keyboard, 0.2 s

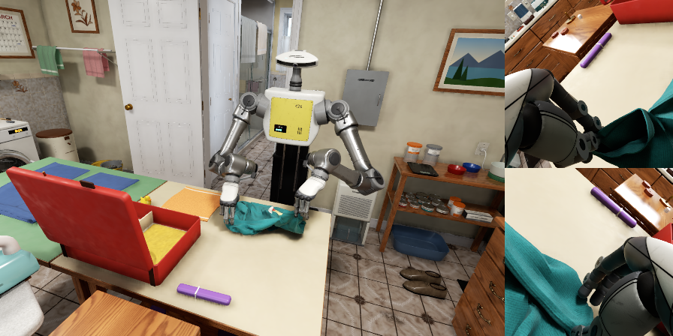R -59 634 921, 0 100 0, -18 0 -98, 32, tips 15 26 134, 26 74 135, 7 75 135, -11 44 71. L 207 544 835, -5 100 -7, 65 9 75, 0, tips 19 -54 131, 29 -60 137, 5 -42 130, -11 -51 131. Base. Camera 1497, 2 40 92, 100 -4 0

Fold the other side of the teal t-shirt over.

R> f13 x1
